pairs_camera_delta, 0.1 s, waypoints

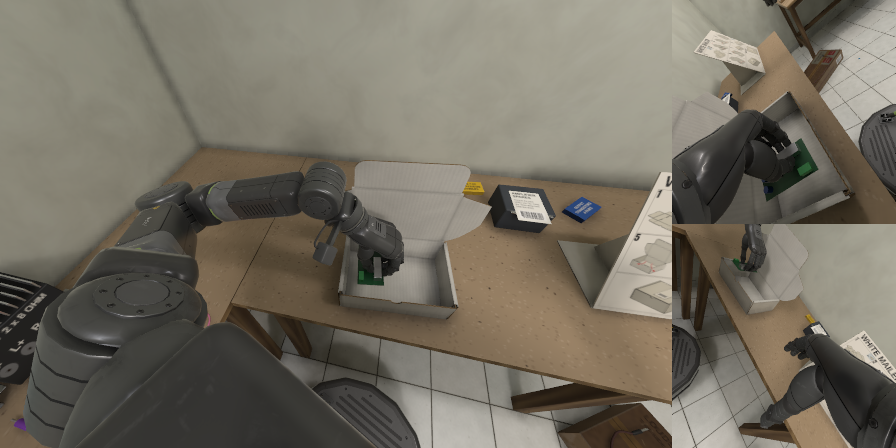R 465 236 244, 1 60 80, -34 -75 56, 96, tips 15 -12 123, 21 106 124, 4 107 125, -12 107 122, -28 104 102. L 88 94 508, 4 65 76, -99 -8 13, 12, tips 15 -33 124, 21 -60 125, 4 -59 125, -12 -58 122, -28 -57 109. Base. Head 35 46. Camera 1340, -4 -65 -76

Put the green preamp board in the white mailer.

R: position x=-1 y=+0 z=+0 rotation rx=+0.1 ry=+0.0 rz=+0.0 thumb thumb_x=+0 thumb_y=+1 thumb_z=+0 index index_x=+0 index_y=+0 index_z=+0 middle middle_x=+0 middle_y=+0 middle_z=+0 ring ring_x=+0 ring_y=+0 ring_z=+0 little little_x=+0 little_y=+0 little_z=+0 | L: position x=+3 y=+35 z=+43 rotation rx=+0.1 ry=+0.4 rz=+0.2 grip=-12 thumb thumb_x=-3 thumb_y=-11 thumb_z=-3 index index_x=+0 index_y=+4 index_z=-1 middle middle_x=+0 middle_y=+6 middle_z=-3 ring ring_x=+0 ring_y=+3 ring_z=-1 little little_x=+0 little_y=+1 little_z=+0 | base forward=+0 left=+0 turn_left=+0.0 | head pan=-0.1 tilt=+0.0
